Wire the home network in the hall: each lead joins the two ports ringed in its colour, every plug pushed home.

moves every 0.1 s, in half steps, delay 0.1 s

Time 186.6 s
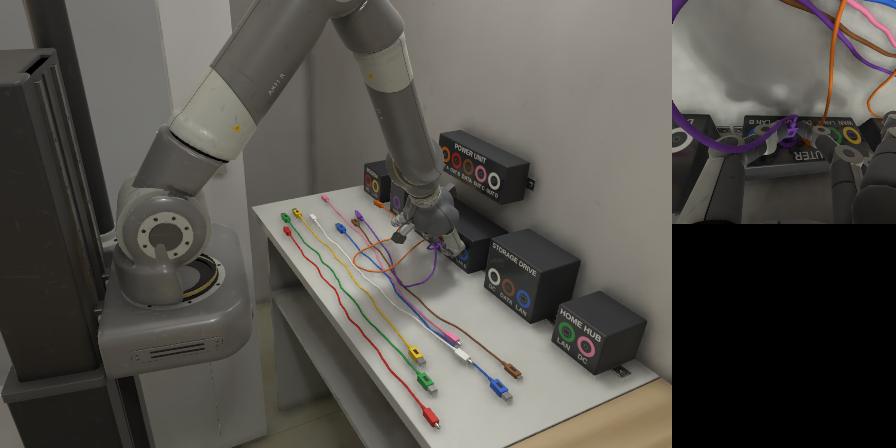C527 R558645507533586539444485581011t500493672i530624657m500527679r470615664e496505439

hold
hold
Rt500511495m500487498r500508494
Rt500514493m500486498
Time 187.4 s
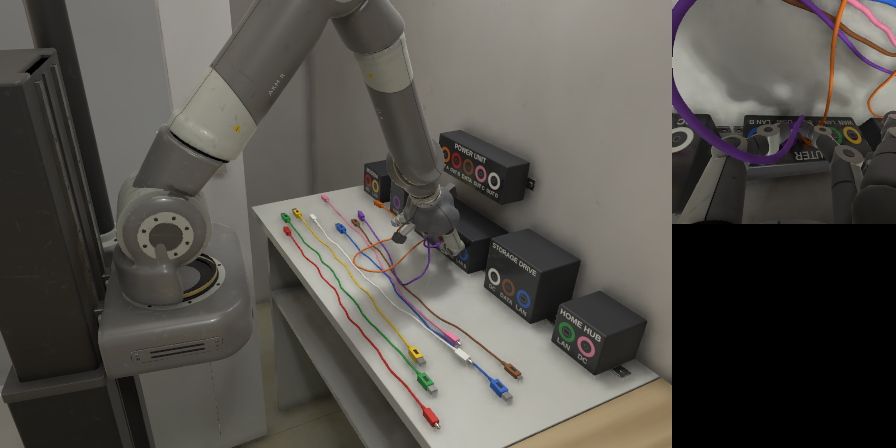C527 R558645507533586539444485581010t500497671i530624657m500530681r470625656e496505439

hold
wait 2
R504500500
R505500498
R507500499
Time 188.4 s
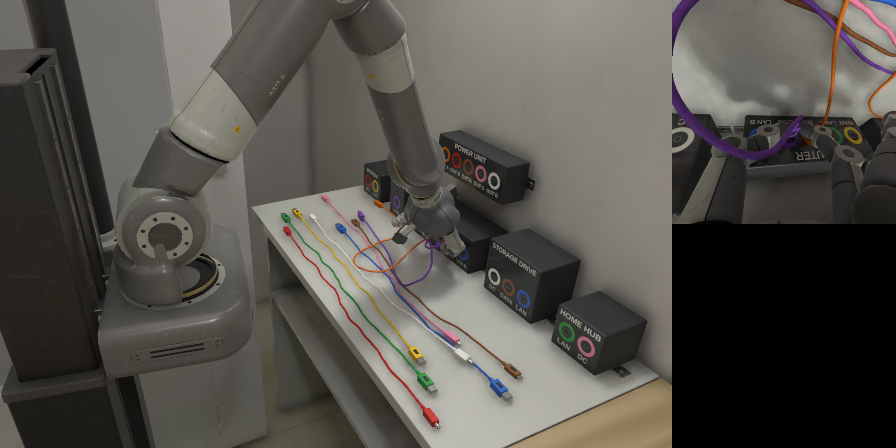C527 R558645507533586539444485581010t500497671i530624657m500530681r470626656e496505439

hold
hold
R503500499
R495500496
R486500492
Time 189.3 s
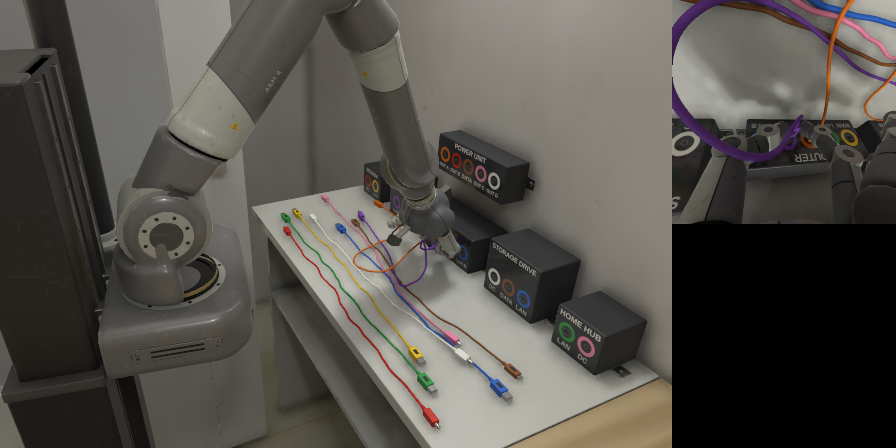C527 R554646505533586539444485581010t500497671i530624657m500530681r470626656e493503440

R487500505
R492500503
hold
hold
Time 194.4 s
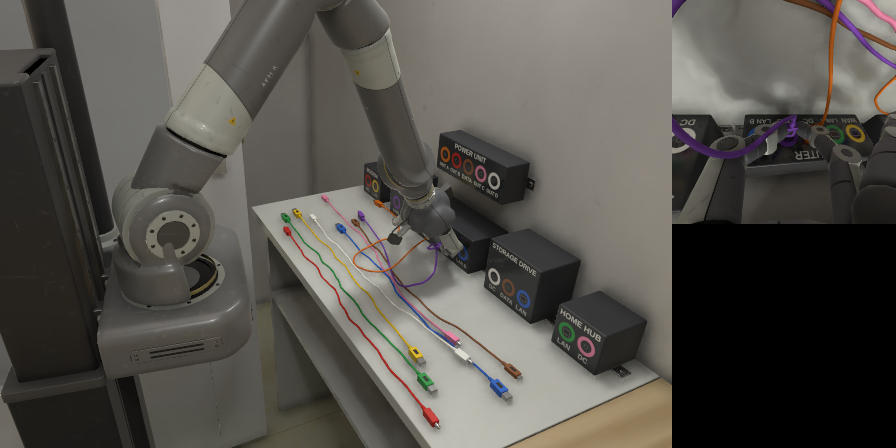C527 R558646508538584538448486584008t500493672i530626656m500525679r470626655e491504447

R519498511
hold
hold
R522500510
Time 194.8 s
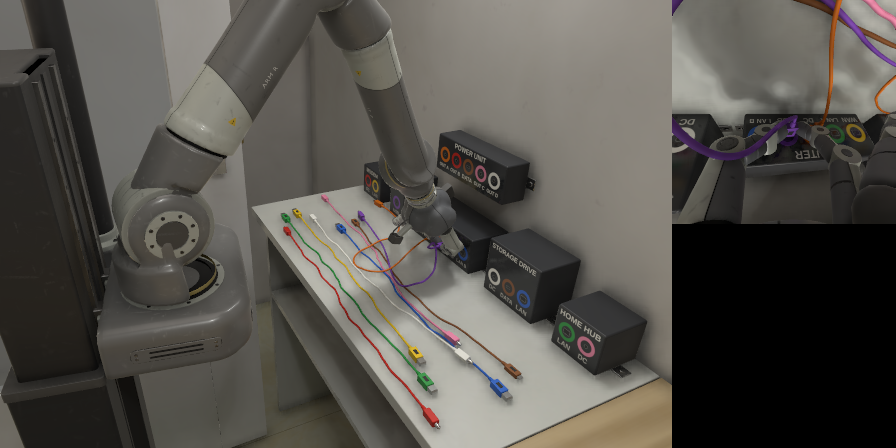C527 R558646508538584538448486584008t500493672i530626656m500525679r470626655e492504446

R524500511
R526498512
R527498512
hold
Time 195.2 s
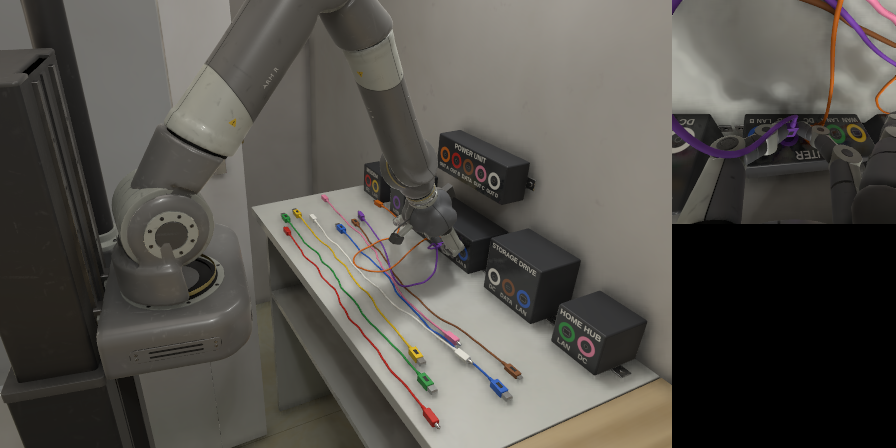C527 R559646508538584538447486584008t500494671i530626656m500526679r470626655e493505446

hold
R529498513
R531496514
R531496514
R529500513
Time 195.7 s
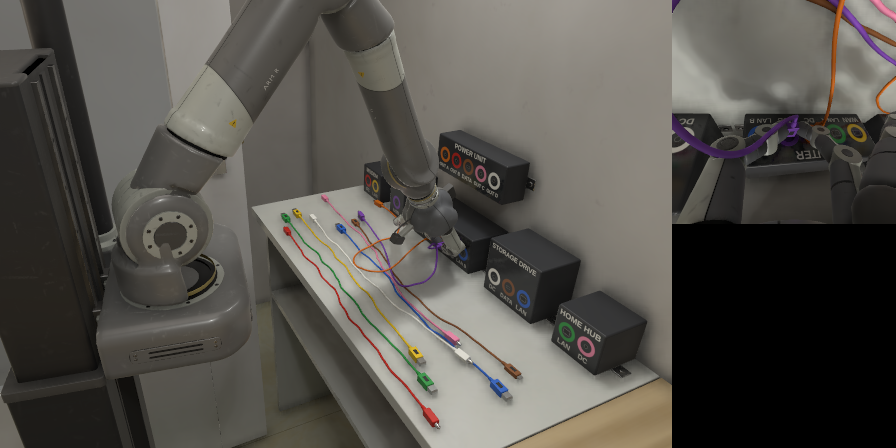C527 R561645508538584539447486584008t500495671i530626656m500526680r470626655e494505445

R518502508
R518500508
hold
hold
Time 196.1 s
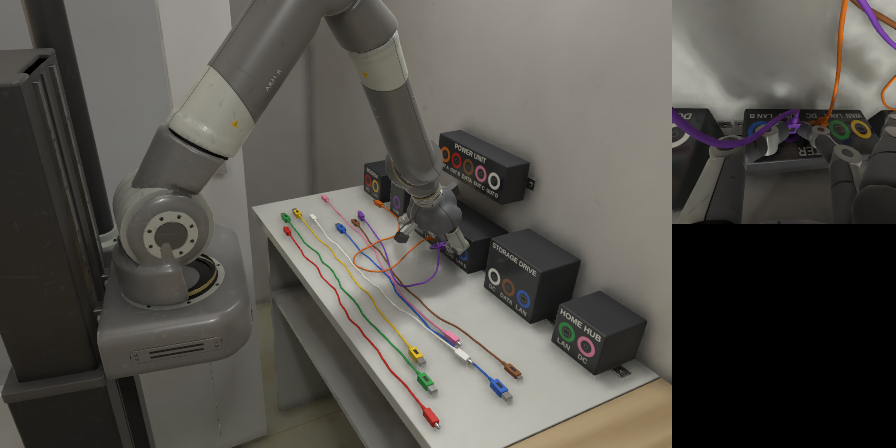C527 R561645509538584538447486584008t500495671i530626656m500526680r470626655e494505445

R513500506
R507500503
R504500502
R500500500
R500500500
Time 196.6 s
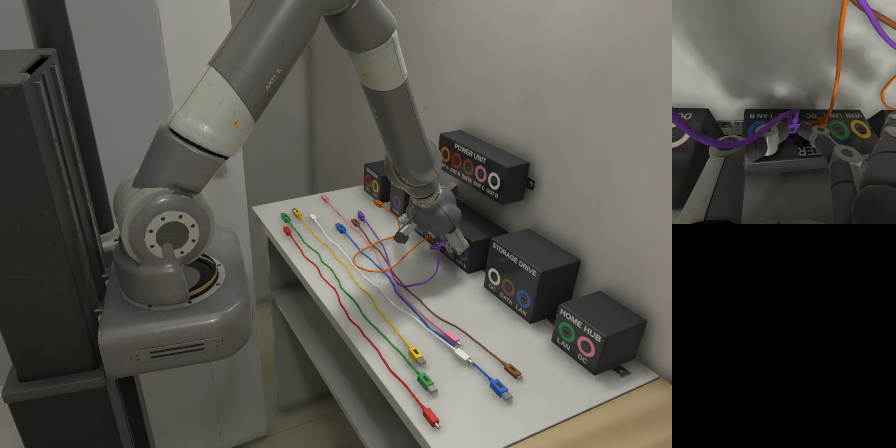C527 R561645509539584538447486584008t500495671i530626656m500526680r470626655e493505446

hold
hold
Rt500487501m500506500
Rt500483501m500510500
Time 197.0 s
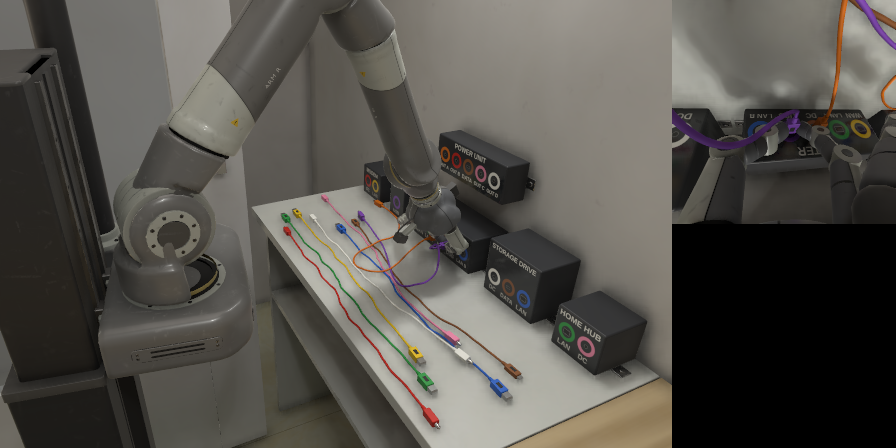C527 R561645509539584538448486584010t500493671i530626656m500526680r470626655e493505446

Rt500483501m500512500
Rt500482501
Rt500489502m500500501
Rt500499503m500495501
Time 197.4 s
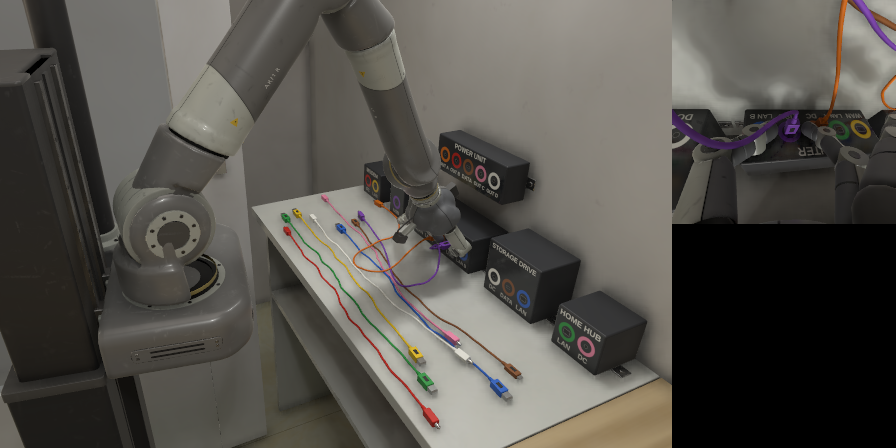C527 R561645508539584538448486584034t500477671i530626656m500535680r470626655e492505446

Rt500503503m500490501
Rm500492500
Rt500502501m500498500
Rm500500498
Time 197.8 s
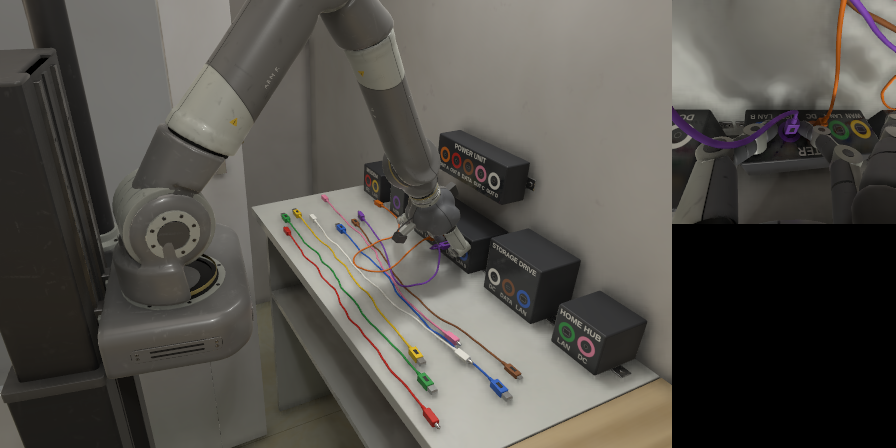C527 R561645508539584538448486584026t500480673i530626656m500529681r470626655e492505447

Rm500501498
Rm500502497
R501498503
R494486495m500501499
R484472486m500500501
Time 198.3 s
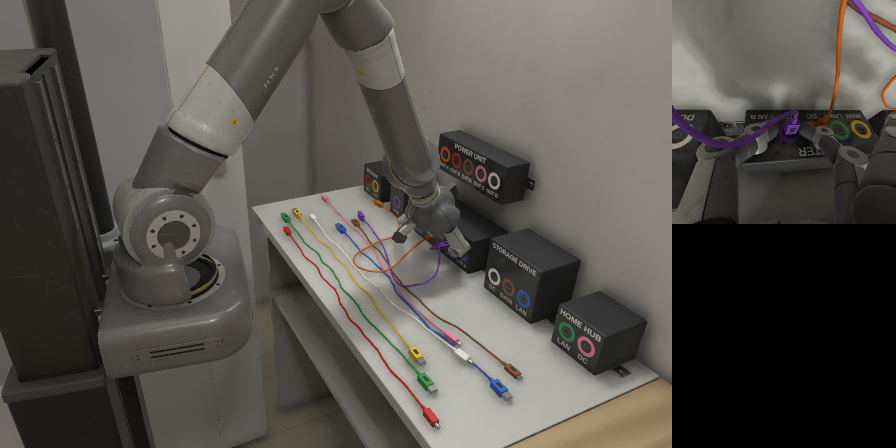C527 R561645508539584538448486584027t500480673i530626656m500531678r470626655e491504446

R473456477
R470442473m500500501
R467436472494500504500m500501500
R464438473490498507500m500501499
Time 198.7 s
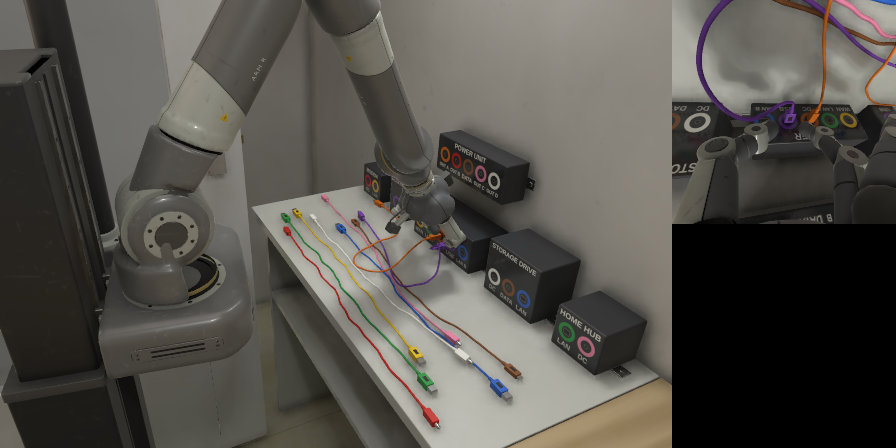C527 R555634503539584538448487584027t500480673i530626656m500531679r470626655e482496436

R462440476488498508500m500501499
R462440476487500509500e444472464
R459440479486500511500
R461442480487498509500
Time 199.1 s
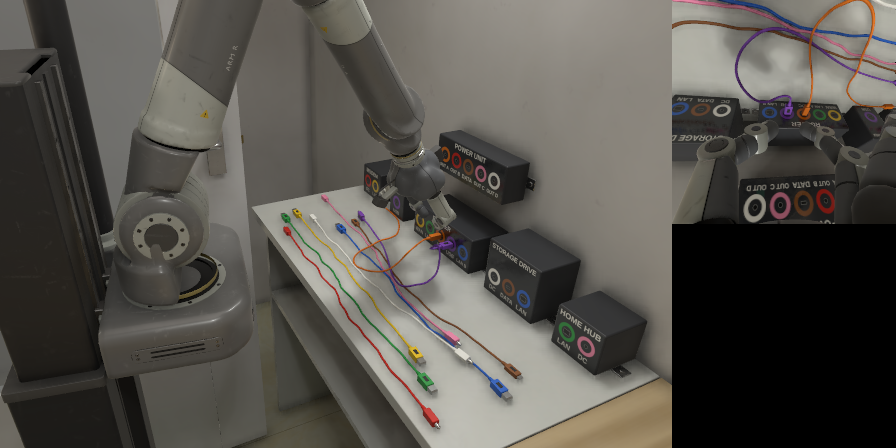C527 R546620497534589530448491585028t500480673i530626656m500532678r470626655e469489427

R470454484490498507500
R477468487493500506500
R487482494
R495490498
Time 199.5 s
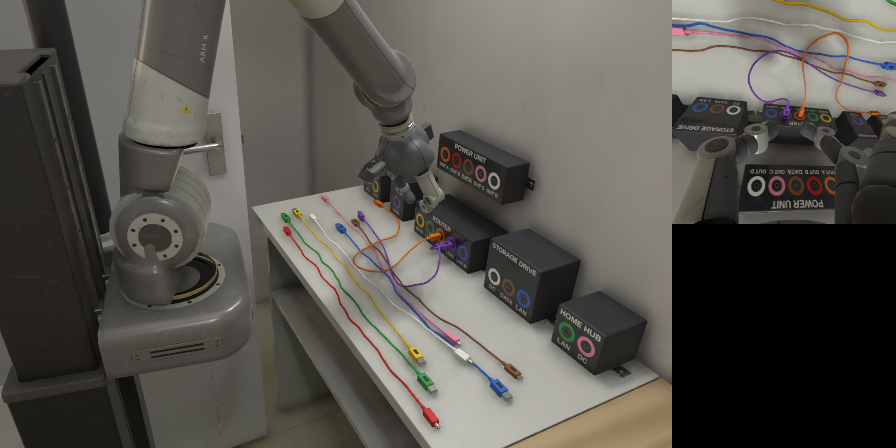C527 R540611494531592524447495585028t500480673i530626656m500532678r470626655e460487425

R498496499
hold
hold
Rt500497502m500503501
Rt500483507m500517504
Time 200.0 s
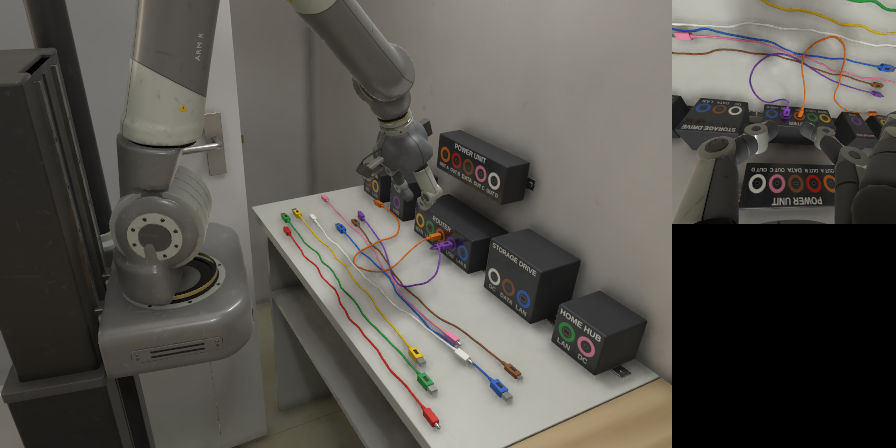C527 R540611494530592524448495585028t500480674i530626656m500532678r470626655e460486425

Rt500452509i500499501m500532504r500499501
Rt500442504m500547500
Rt500445496m500542496r500499501
Rt500465492
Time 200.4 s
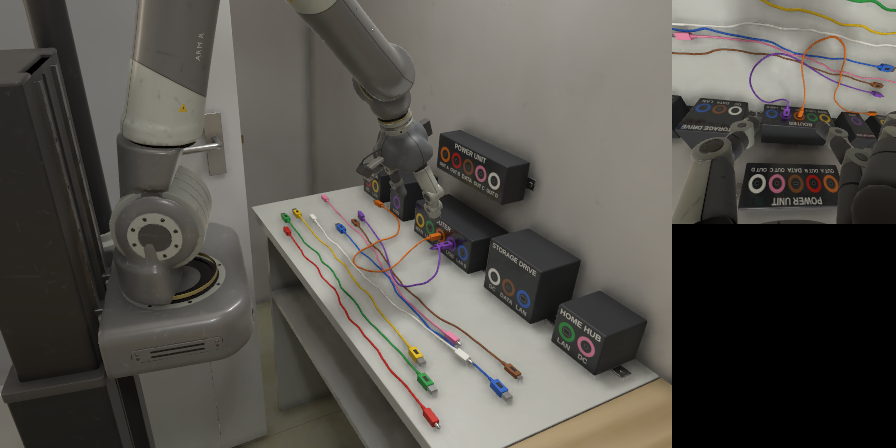C527 R540611494530592524448495585116t500434683i530625656m500573682r470625656e460486425

Rt500483495
Rt500492497
Rt500495498
R495500506499498502500t500506499m500492500
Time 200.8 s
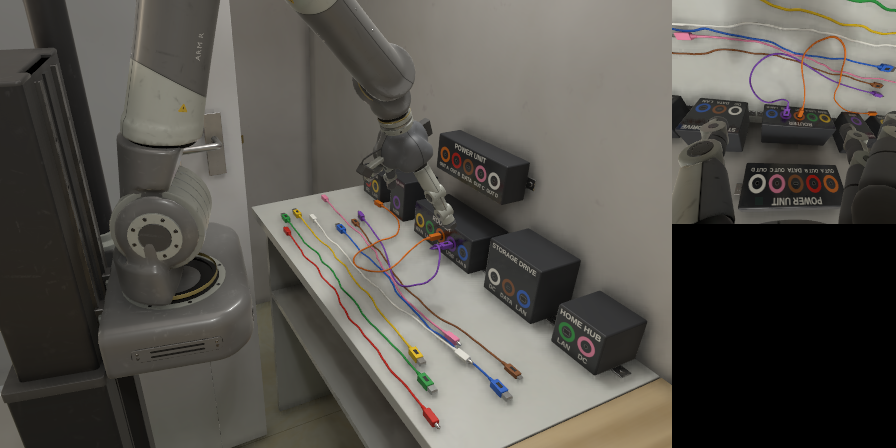C527 R540611494530592524448495585152t500409677i530625657m500590678r470625657e460486425

R485502519499496502500t500511499m500489499
R476504533497494503500t500510499m500490499
R473506540496494505500t500509499m500490499
R472506542496492505500t500507500m500488500
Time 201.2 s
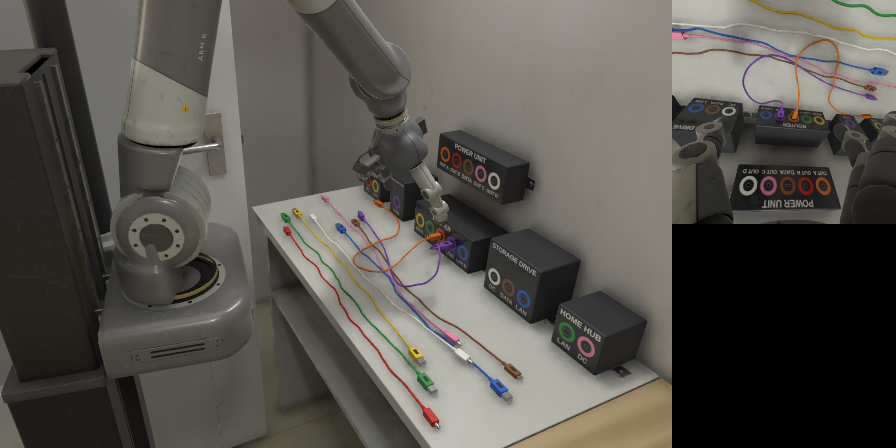C527 R536611499528593524445495583135t500419676i530625657m500578678r470625657e462487427

R470506541498490505500t500507500m500488500
R470506541498488505500t500507500m500488500
R472506542495488506500t500507499m500488500
R471506544495488506500t500507499m500488500
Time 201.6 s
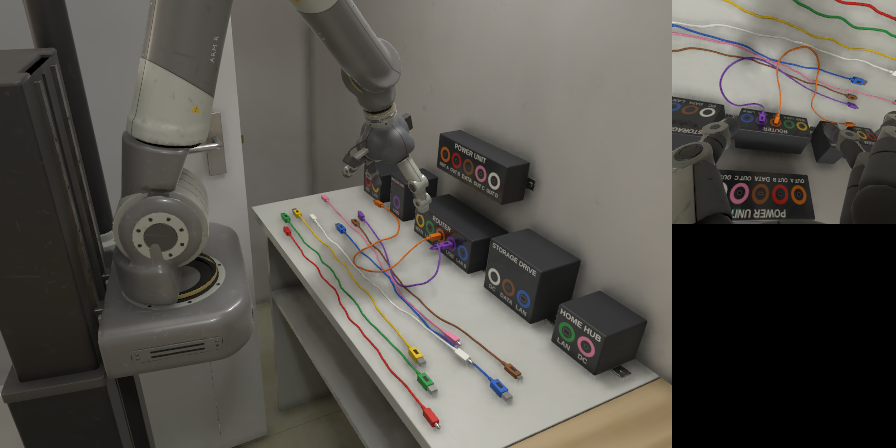C527 R529613508522595523439495579112t500428676i530625657m500563678r470625657e466489430

R471506544495488506500t500508499m500488500
R472504542496488505500t500509500m500488498
R472506542496490505500t500509500m500488493
R470506541496490505500t500510500m500488487
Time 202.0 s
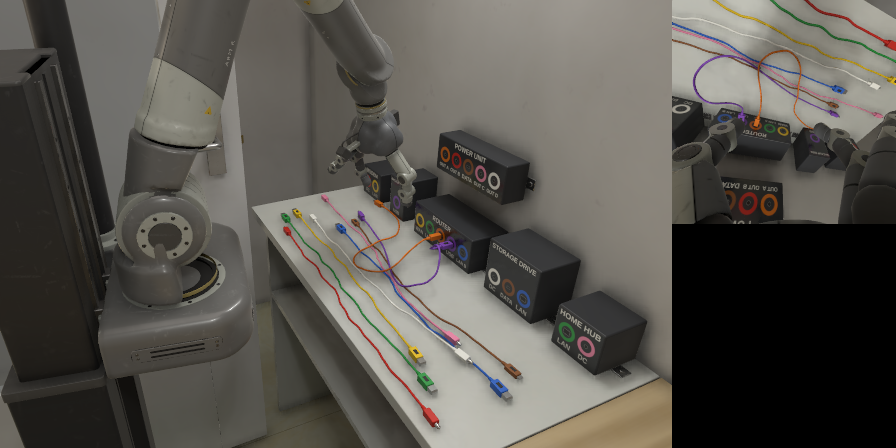C527 R523614518516597520432496573088t500437676i530625657m500548677r470625657e471491435

R471506544496490505500t500510500m500487485
R474506539496492505500t500510500m500489489
R480504530t500510497m500490495
R486502520499498502500t500512490m500491499
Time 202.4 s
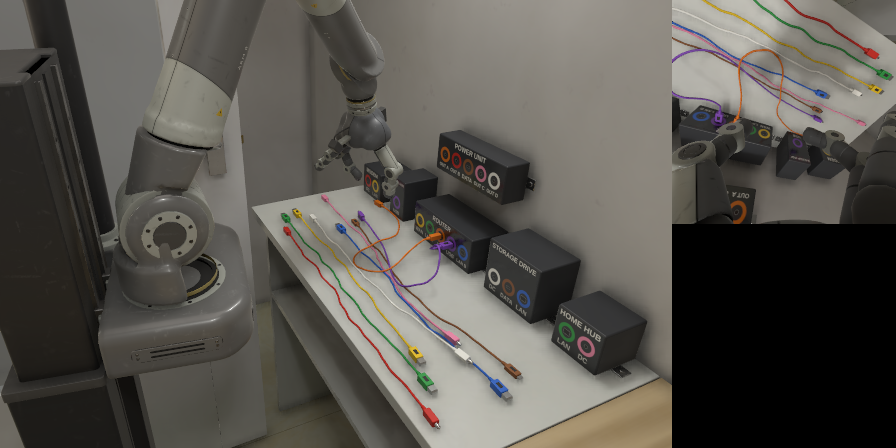C527 R516615527511598518428496569060t500448676i530625657m500531661r470625657e475493440

R491500509t500512486m500489500
R496500505t500513485m500495500
Rt500510490m500495499
Rt500508496m500497500
